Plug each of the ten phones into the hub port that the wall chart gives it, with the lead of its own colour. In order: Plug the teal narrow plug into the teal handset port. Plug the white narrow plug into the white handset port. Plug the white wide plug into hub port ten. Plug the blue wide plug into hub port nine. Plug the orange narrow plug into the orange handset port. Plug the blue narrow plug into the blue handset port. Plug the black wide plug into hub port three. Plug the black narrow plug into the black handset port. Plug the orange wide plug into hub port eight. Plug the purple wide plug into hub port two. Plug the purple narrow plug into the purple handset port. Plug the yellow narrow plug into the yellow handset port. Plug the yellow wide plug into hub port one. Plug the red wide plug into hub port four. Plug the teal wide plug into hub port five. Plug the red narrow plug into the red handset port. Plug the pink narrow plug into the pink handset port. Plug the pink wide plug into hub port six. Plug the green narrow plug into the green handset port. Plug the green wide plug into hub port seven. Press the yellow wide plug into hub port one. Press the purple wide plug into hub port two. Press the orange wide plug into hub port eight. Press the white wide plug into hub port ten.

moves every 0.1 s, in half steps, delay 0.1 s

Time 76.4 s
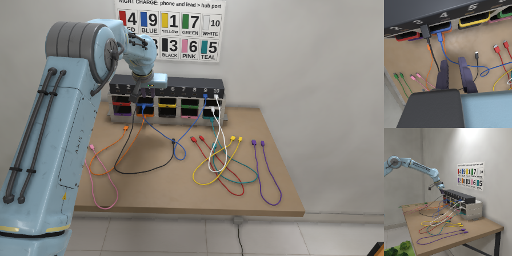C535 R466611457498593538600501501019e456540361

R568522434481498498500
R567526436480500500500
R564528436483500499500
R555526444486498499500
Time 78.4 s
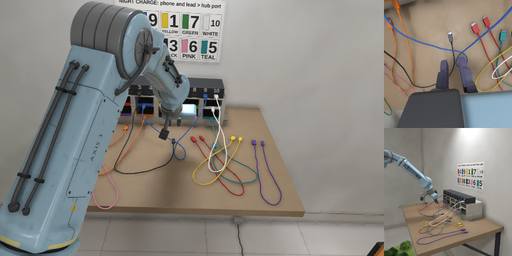C535 R488626436497589546600501504019e472531349

R496562538
R497564540
R498564539
R496560535
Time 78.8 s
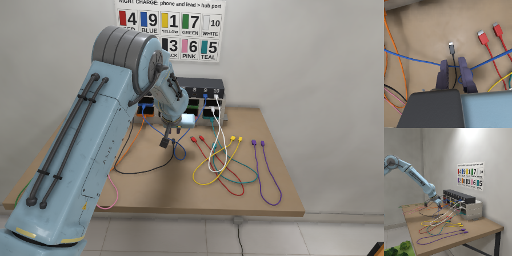C535 R488639445497588547600501504019e475541358

R500548523
R501534511
R500524500
R499522494
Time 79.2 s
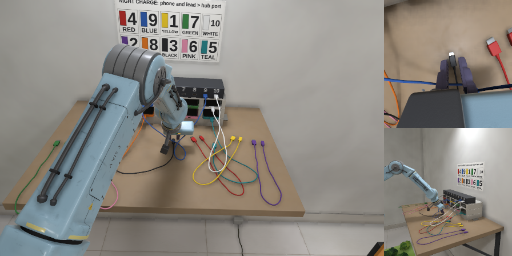C535 R488649449497588547600501504019e476551364

R501516496
R501510498
R500506500
R500502500500500500481
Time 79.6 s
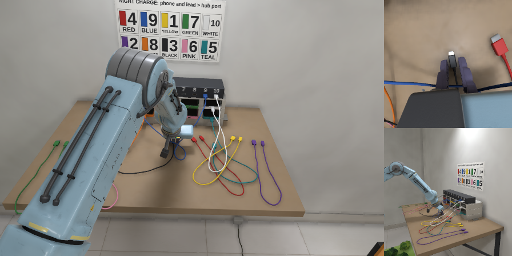C535 R488652448497588547600501504019e477552365

hold
hold
hold
hold
